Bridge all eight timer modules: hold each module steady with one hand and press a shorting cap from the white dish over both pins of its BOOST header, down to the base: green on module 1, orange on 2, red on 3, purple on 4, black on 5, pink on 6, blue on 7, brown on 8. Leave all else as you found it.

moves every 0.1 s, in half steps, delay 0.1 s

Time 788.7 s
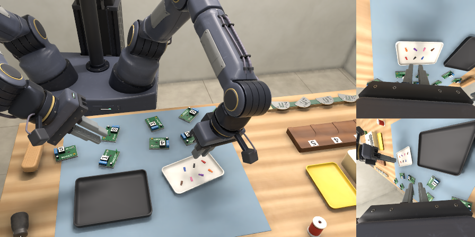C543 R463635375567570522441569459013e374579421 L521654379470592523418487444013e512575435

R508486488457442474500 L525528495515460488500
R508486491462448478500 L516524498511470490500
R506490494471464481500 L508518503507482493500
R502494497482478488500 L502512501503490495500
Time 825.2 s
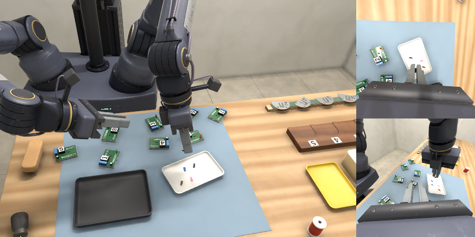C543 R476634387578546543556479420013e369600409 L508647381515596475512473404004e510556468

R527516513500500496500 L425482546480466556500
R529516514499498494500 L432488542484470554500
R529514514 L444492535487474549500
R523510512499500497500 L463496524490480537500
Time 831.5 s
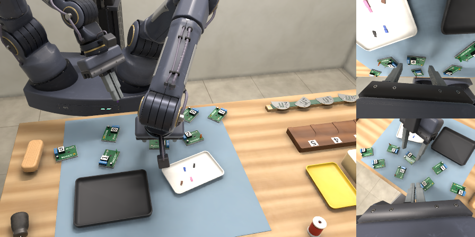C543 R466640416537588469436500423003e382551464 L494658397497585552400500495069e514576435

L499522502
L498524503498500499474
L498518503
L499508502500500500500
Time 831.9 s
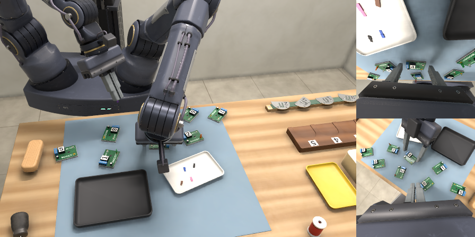C543 R466640416537588469436500423003e382551464 L494663397498585552400500495069e514577434

hold
hold
L499500502
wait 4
R499500502
hold
R499500502
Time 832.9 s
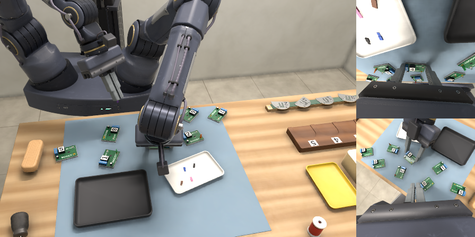C543 R466641416537588469436500423003e382551464 L494664397497585552400500495054e514578433

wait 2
R504502498 L499496502500480500500
R513506492 L501494503500460500500
R531516475 L505496503500444500500
R549526458 L504498505500436500500e528492527
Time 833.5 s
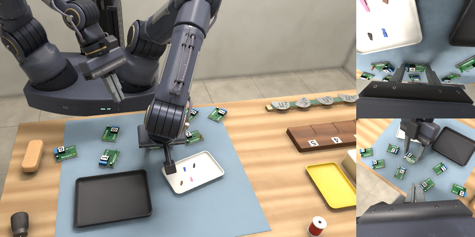C543 R467642415537588469436500423003e384552463 L494663397490585551402500480054e516577435

R564536446 L503498502500432500500
R569540442500500500500 L503498502500436500500
R565544444 L502500504500446500500
R554542454 L500502504498462499500
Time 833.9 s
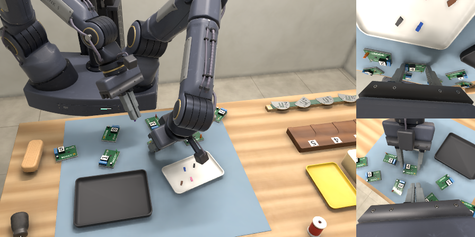C543 R482650402536588470436500423003e403560450 L495663397465585539426500432054e521574443

R536534471 L498502503498480499500
R518526483
R507512493 L499500502500500500500
hold
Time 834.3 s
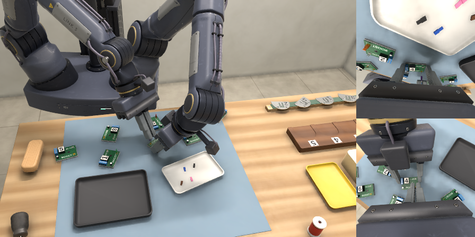C543 R489657397536588470436500423003e409565446 L495664398460585533436500423054e521572445

hold
hold
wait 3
R498496503
hold
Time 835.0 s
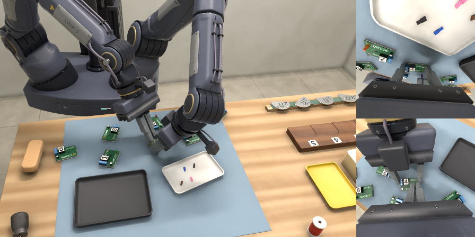C543 R489658396536588469436500423003e409565446 L495664398460585533436500423054e521573445

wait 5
R499500502
R499504502
R499506502
R499508502
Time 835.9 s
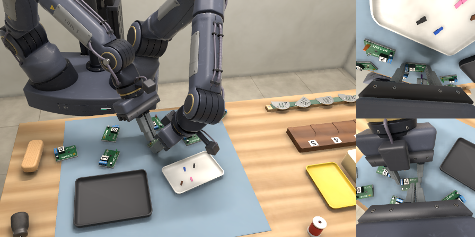C543 R489658396536588469436500423003e409565446 L495664398460585533436500423054e521573445

R499510502
R499510502
R497512501
R497512501
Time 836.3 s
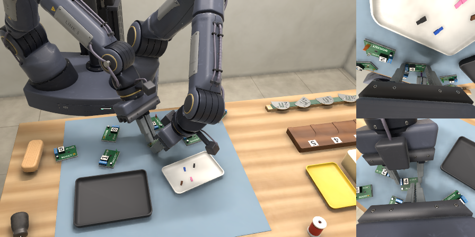C543 R489659397536588469436500423003e410565445 L495664398460585533436500423054e521573445

R497512501
hold
R499508502500500500500
hold
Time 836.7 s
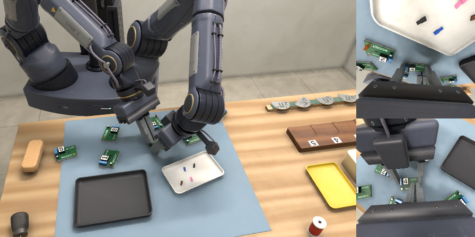C543 R489660396537588469436500423003e410565445 L495664398460585533436500423054e521573445

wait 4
R499508502502500501510
hold
hold
hold
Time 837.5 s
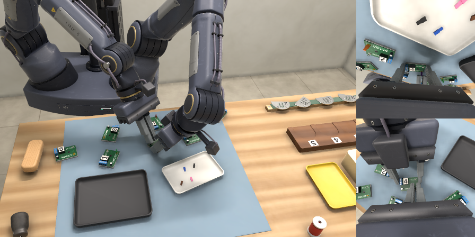C543 R489661397537588470436500423011e410566445 L495664398460585534436500423054e521573445

R497496501
hold
hold
hold
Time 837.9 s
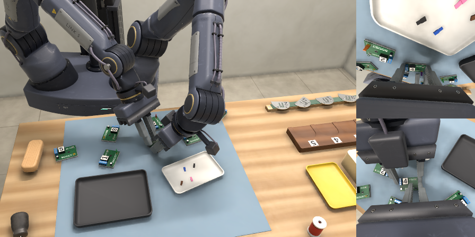C543 R489661396537588470436500423013e410566445 L495664398460585534436500423054e521573445

R498482503
R493466507
R479456517 L497498501500502500500
R462452533 L497496501500510500500
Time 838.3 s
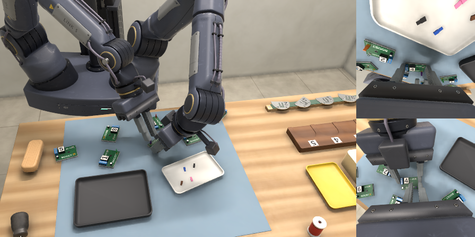C543 R488656397537588470436500423013e408564446 L495664398460585534436500423054e521573445

R445450548 L496496500498534499500
R433450559 L496496500498556499500
R428456560 L494496498500568500500
R432464556 L494498498500568500500
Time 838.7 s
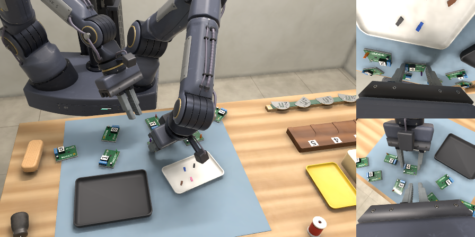C543 R474645409537588469436500423013e392554458 L495663397474585545413500451054e519575439

R446472546 L493498500500564500500
R464480534 L494498501501554498500
R481490519 L497502501500538500500
R491496506500502500500 L497504501500524500500
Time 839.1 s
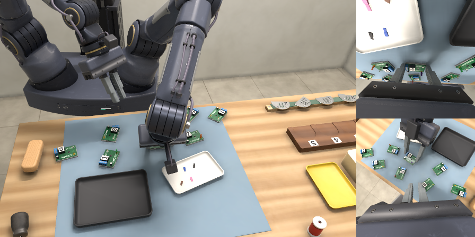C543 R466641416537588469436500423013e383551464 L494663397493585552401500487054e515577434

hold
R499500502
hold
hold
L499500502500500500512
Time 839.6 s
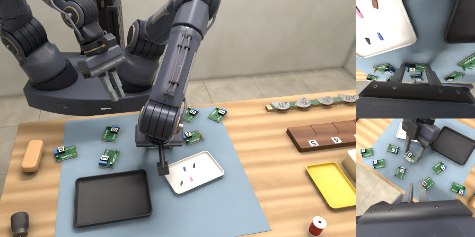C543 R466641416537588469435500424013e382551464 L494664397497585552400500494054e514578433

hold
hold
hold
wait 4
L497482501e504500505
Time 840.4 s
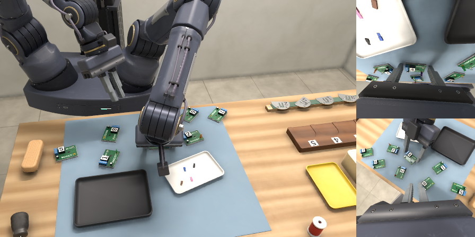C543 R466641416537588469435500424013e382551464 L494664397497585552400500494066e514578433

R497496501500498500500 L499466497498498499500
R494478501501488503500 L503454492493482488500
R489462498502476504500 L505448489488462478460
R485460493504466505500 L510452485482446472460
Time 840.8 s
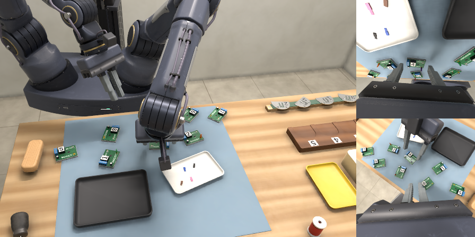C543 R465638416537588472440500420013e379552463 L494657395497587549401505485066e513574437

R482466488505458503500 L518458480479432467460
R482474484505454503500 L519470481477424469500
R480478480504454500500 L521478483478422471460
R480484480503454499500 L524486482479420474470
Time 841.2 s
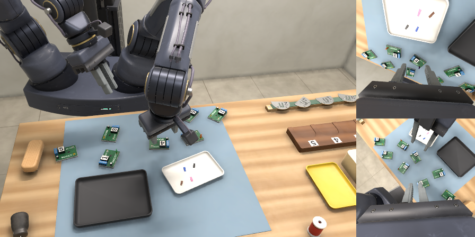C543 R462631413541590485464501407013e373553459 L497649392497593535420519442043e512568444

R480488480502452497500 L524490482476420478500
R481490478502452494500 L524494482476418482500
R479492477501452491500 L521498483477418488500
R478494476501452491500 L524500482478416490500
